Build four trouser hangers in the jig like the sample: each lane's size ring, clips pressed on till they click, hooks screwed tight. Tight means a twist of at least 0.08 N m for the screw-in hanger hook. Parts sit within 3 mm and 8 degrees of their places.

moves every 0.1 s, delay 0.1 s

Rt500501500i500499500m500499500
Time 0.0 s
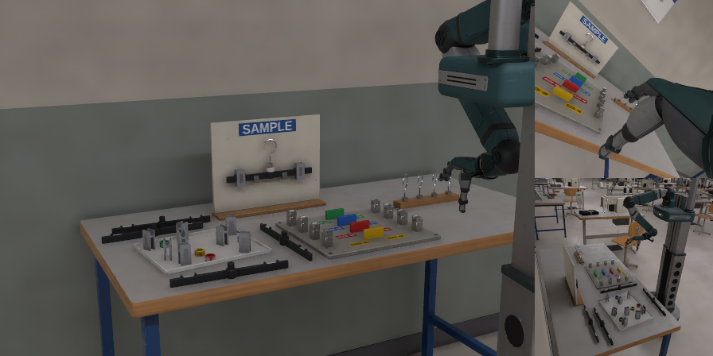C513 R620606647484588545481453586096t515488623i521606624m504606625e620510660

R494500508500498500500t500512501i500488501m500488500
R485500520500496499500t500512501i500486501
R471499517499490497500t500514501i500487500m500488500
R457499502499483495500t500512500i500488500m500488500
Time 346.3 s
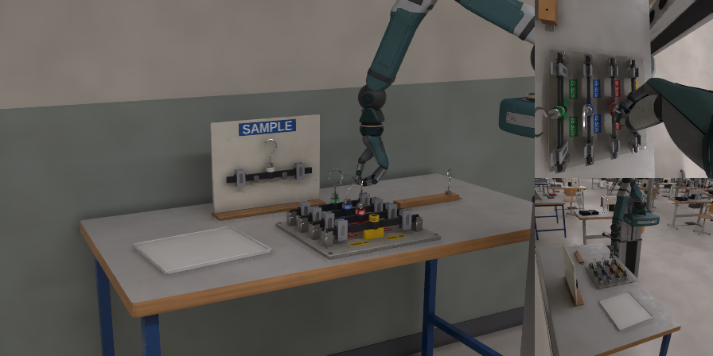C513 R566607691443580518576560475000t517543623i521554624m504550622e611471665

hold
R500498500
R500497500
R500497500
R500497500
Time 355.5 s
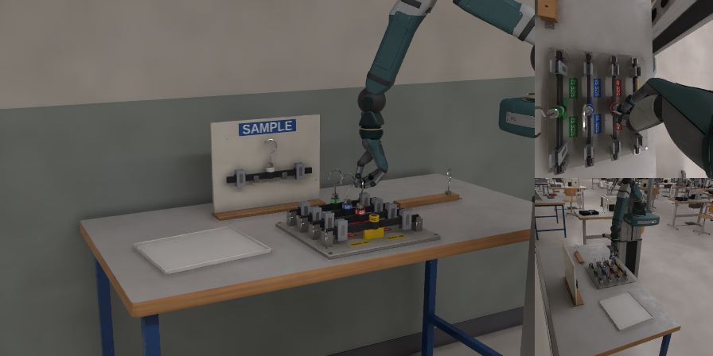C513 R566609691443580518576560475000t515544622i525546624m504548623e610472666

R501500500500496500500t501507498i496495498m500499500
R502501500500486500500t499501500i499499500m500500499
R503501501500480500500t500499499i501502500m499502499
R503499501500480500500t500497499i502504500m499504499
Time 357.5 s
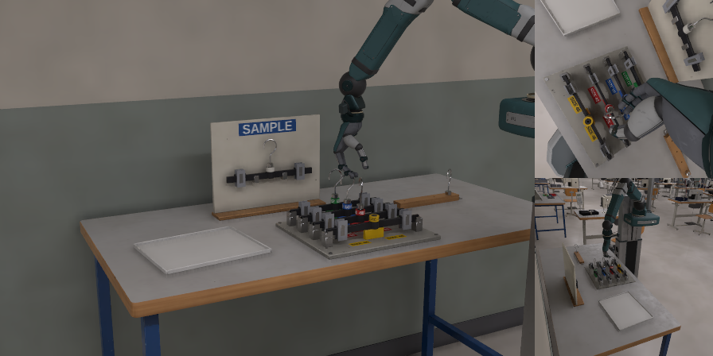C513 R565600691552580468432561542036t515521624i521572625m504572625e610474669

R498500491500444500500
R501500490500444500500
R503500491500443500500
R505500492500443500500
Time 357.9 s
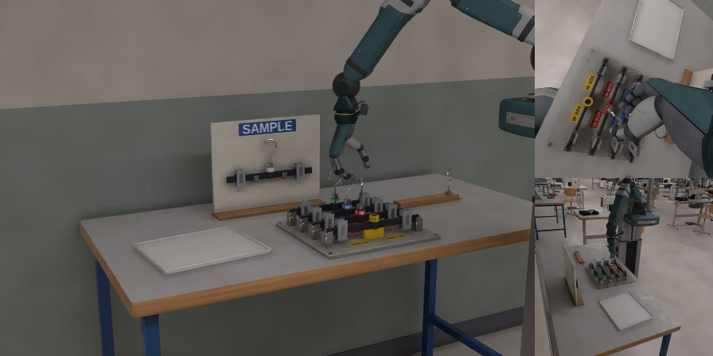C513 R565600688558580518424560476036t515521624i521572625m504572625e608474665

R506500493500444500500
R508500494500444500500
R509500496500444500500
R509499498500444500500
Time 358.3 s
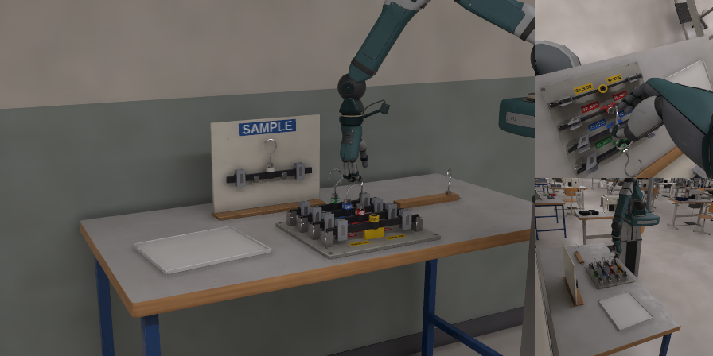C513 R567600687524580555467560427036t515521624i521572625m504572625e609470661

R509500500500444499500
R509502502500444499500
R509506503500443500500
R509510506500443500500
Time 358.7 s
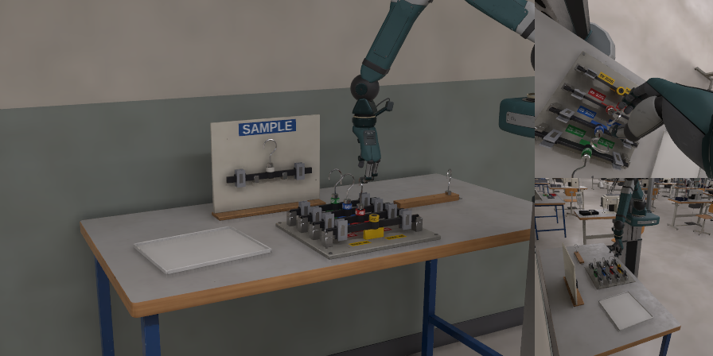C513 R569601688475580555533560428036t515521624i521572625m504572625e612467660

R507512507500452500500
R504511506500469500500
R501507504500484500500
R500503501500494500500
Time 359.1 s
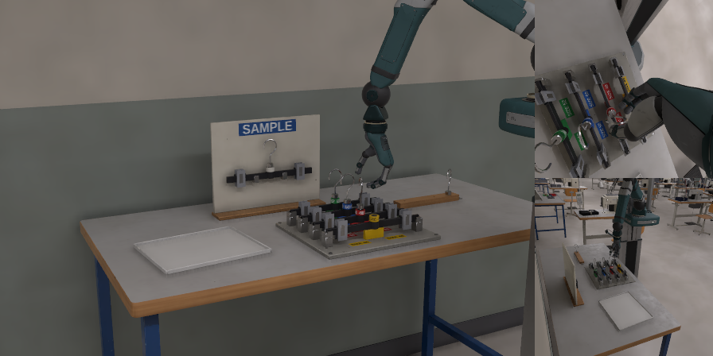C513 R570605690451580535565560453036t515521624i521572625m504572625e612468663

hold
hold
hold
R495503503t500505500i500496500m500495500
R490506505
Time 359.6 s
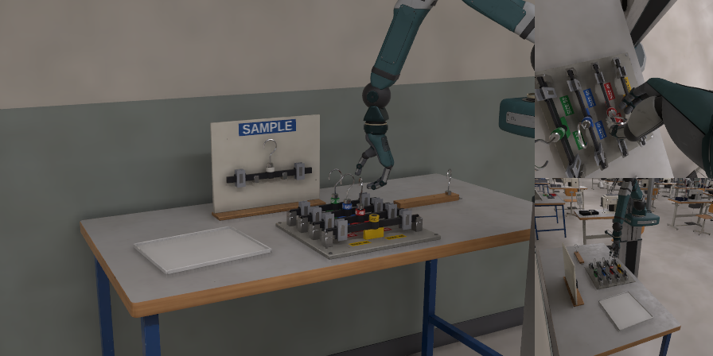C513 R570606690451580535565560454035t515522624i521572625m504572625e612469664

R489506506t500505500i500495500m500495500
R491504506t500504500i500496500m500495500
R494502505t500504500i500495500m500495500
R497502502t500504500i500495500m500495500
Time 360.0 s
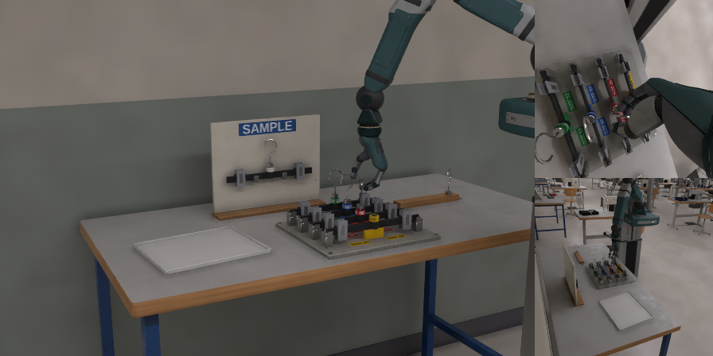C513 R566608692451580535565560454023t515528624i521566625m504565625e610472665

Rt500504500i500495500m500495500
R499501500t500504500i500495500m500495500
R501501499t500504500i500495500m500495500
R502502498500501500500t500504500i500495500m500495500
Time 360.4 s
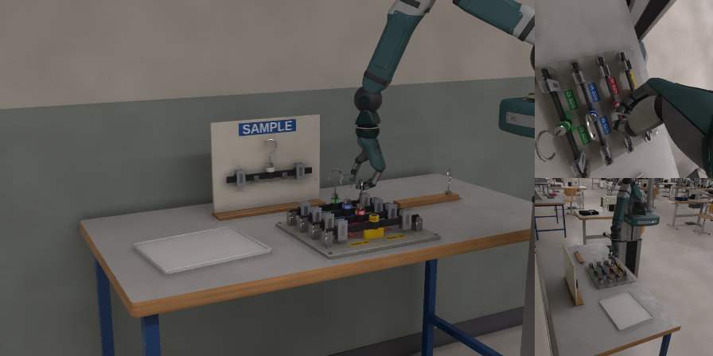C513 R565609693451580535565560454011t515533624i521560625m504559625e609473665

R502501498500505500500t500505500i500495500m500495500
R502501497500513500500t500505500i500495500m500495500
R501500497500531500500t500505500i500494500m500495500
R500500498500547500500t500501500i500499500m500499500
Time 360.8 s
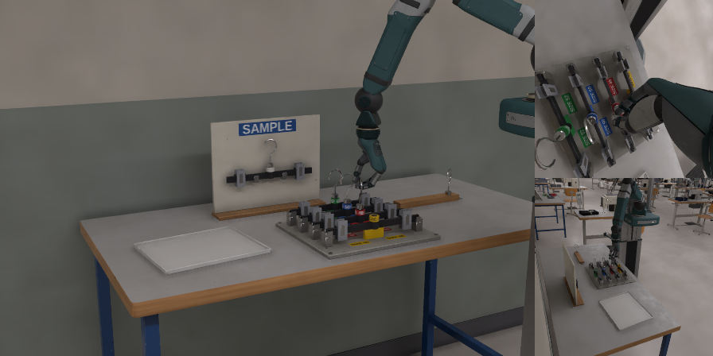C513 R566609692457580542557560444001t515537625i521554626m504553626e609473664

R499500499500554500500t501508496i499495497m500499498
R499501499500556500500t502516493i499490495m500497497
R499500499500556500500t502520492i499487494m500495497
R499500499500556500500t501511496i499491496m500498499
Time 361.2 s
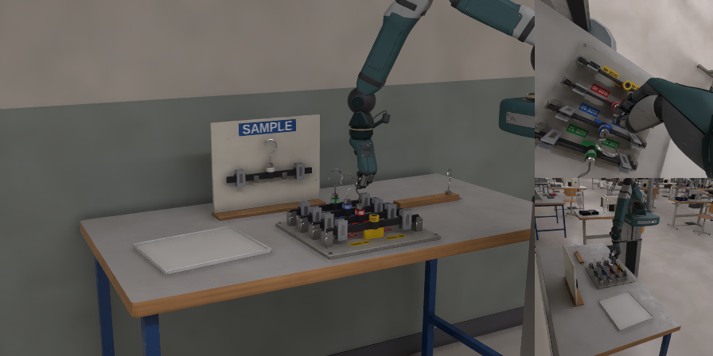C513 R568609692501580560499560420000t515541623i521553625m504550624e607476664

R499500500500556500500t502512496i498490496
R499500500500556500500t502514495i498488495m500498500
R499500500500556500500t502511495i499492496m500498499
R498500500500555500500t503513495i500490496m500497499
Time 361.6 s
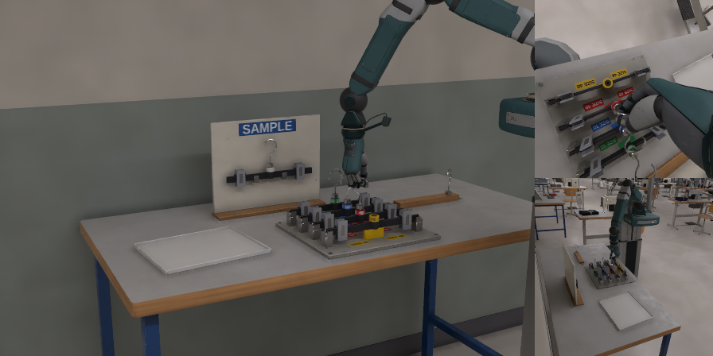C513 R569609691546580539440560448000t514543623i520551625m504550624e606478666

R498500500500555500500t503514494i500489495m501496498
R499500501500556500500
R499500501501556500500t503515494
R499500501501556500500i498489495m500496498
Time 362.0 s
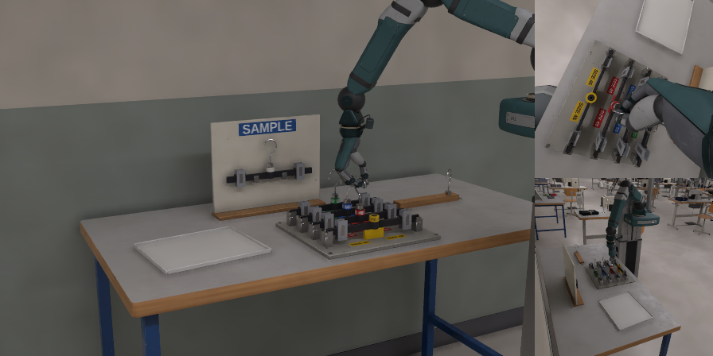C513 R569609689560579492421561510000t515544622i522551624m505550624e607479670

R500500501501555500500
R500500501501555500500
R500500502501556500500
R501500502500556500500
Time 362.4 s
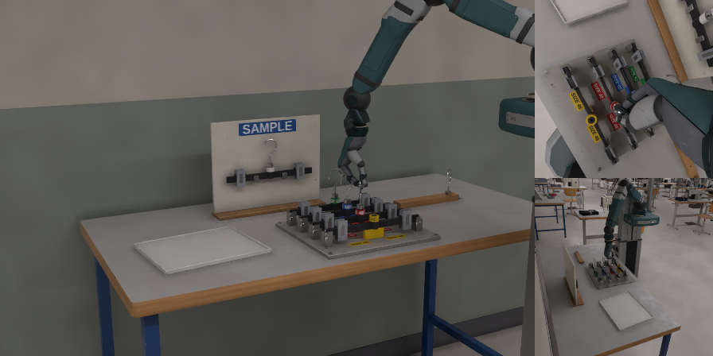C513 R568609688535580451454561565000t515544622i521551625m505550624e609477672

R501500501500556500500
R501500501500555500500
R502500501500555500500t502512495i499490496m500497499
R502500501500556500500t502510496i499491497m500498499
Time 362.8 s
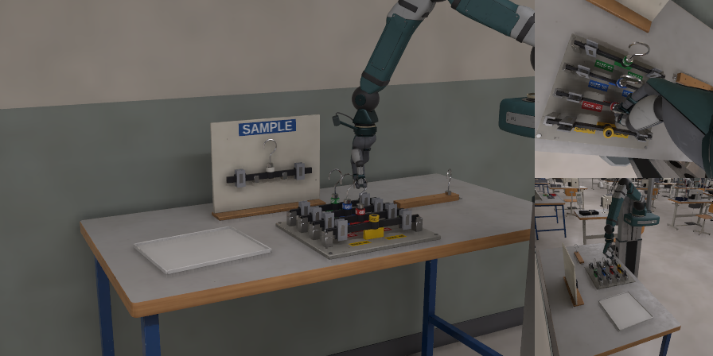C513 R566609688487580441518560578000t515544623i521551625m505549624e611475671

R502501500500556500500t502512495i499490496m500497499
R502501500500555500500t503514494i498489495m500497498
R502500500500555500500t503515493i498488494m500496498
R502500500500556500500t503516493
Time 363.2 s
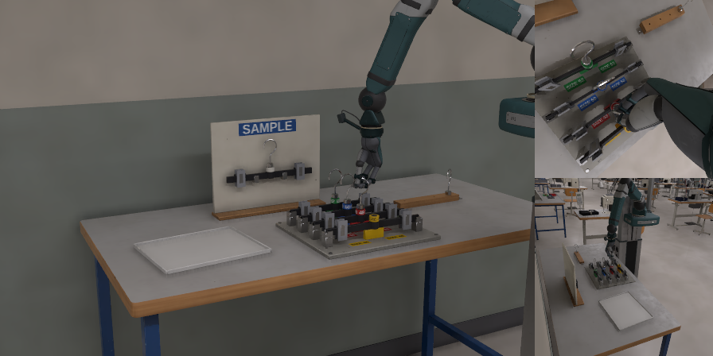C513 R565610689447580471570560539000t514544623i521551625m504549624e611473669

R502500500500556500500i499488495
R502500500500552499500
R501500500500532499500
R501500500500511500500
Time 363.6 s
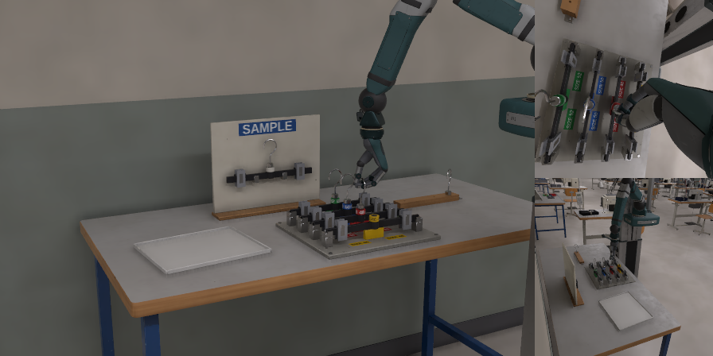C513 R565610691442580516577560479000t514544623i520551625m504549624e610473666

R501500500500502500500t503513495i500490496m500497499
Rt502507498i500494498m500499500
Rt503509497i500493497m500498499
R500500500500498500500
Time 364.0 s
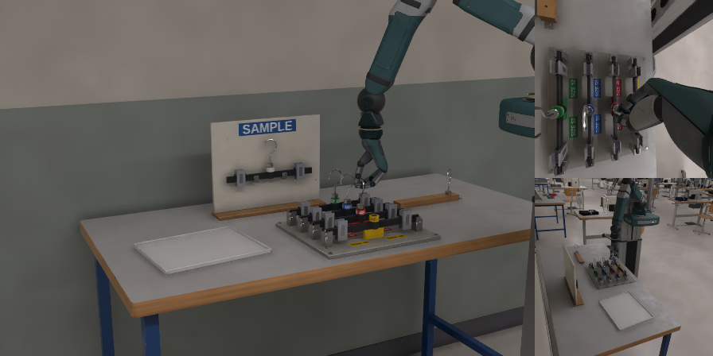C513 R566610691443580518576560475000t514543623i521551625m504549624e610473666

R501500501500490500500t502503498i499499498m500504500
R502500501500482500500t501489501i500512501m499516502
R503499501500480500500t501480502i500518501m500519502
R502498500500481501500t501480502i500518501m501514501
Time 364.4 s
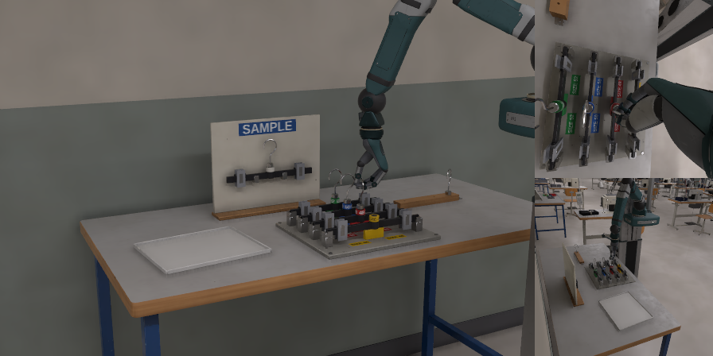C513 R566610691441580508580560489005t515538623i521557625m503559625e610472667

R500498500500481501500m501510500
R499498501500480500500t500495500
R500493503500471500500
R502488504500461500500
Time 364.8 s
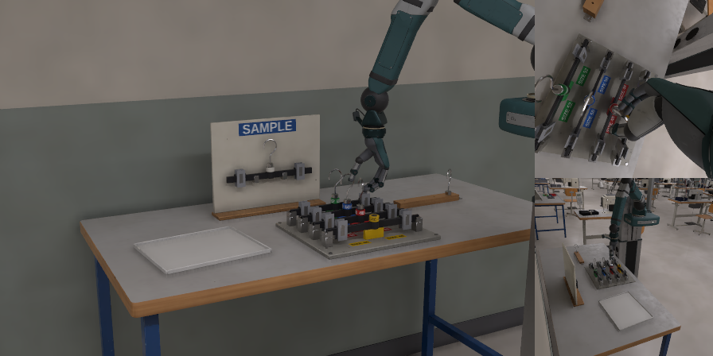C513 R566609690441580489579560515035t515522625i521571626m504572626e612471668

R503483507500454500500
R502481509500449500500
R497485508500446500500
R494492505500444500500
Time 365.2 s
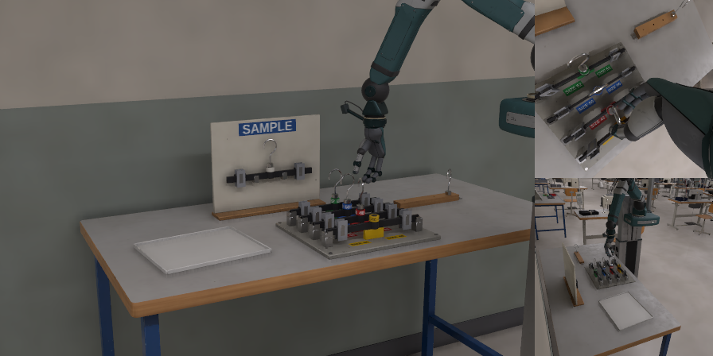C513 R568601692463580453550560562035t515522625i521572626m504572626e616468671

R491497501500443500500
R491499499500443500500
R491499497500443500500
R492500496500444500500
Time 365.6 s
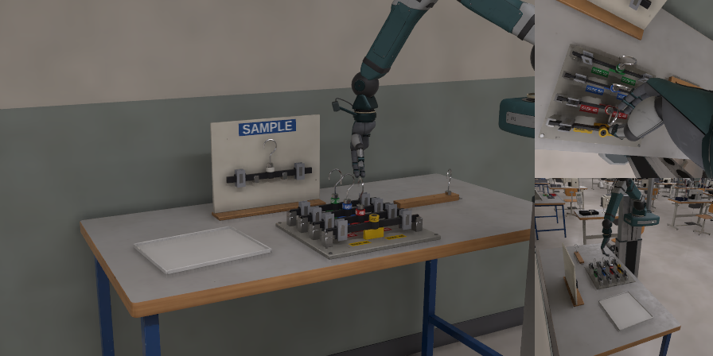C513 R566600692511580441485560578035t515522625i521572626m504572626e613472672

R493500494500444500500
R494500492500444500500
R496500491500444500500
R498500491500444500500
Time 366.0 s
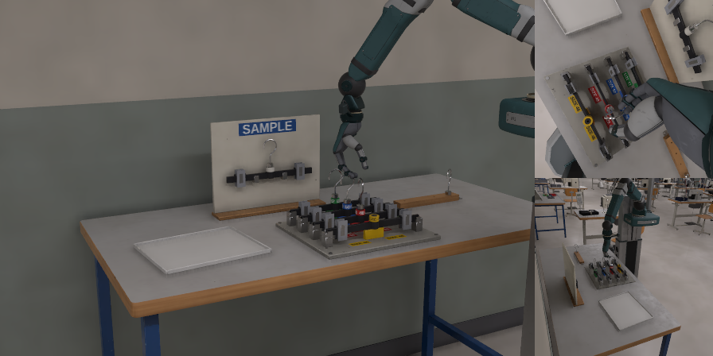C513 R565600691552580469432560541035t515522625i521572626m504572626e610475669

R501500491500443500500
R502500491500443500500
R504500491500444500500
R505499492500444500500
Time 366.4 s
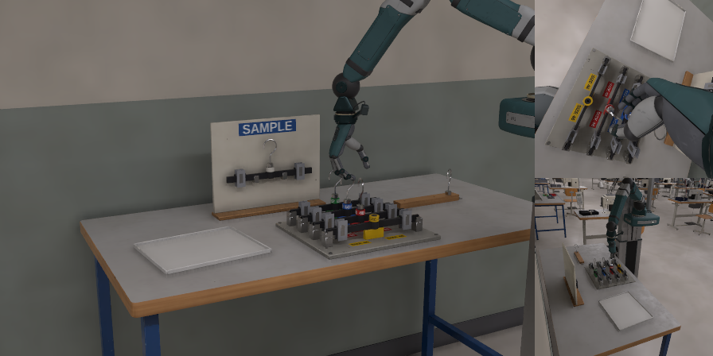C513 R565600688557580519424560475035t515522625i521572626m504572626e608474664

R507499494500444500500
R508500496500444500500
R509500498500444500500
R510500499500443500500
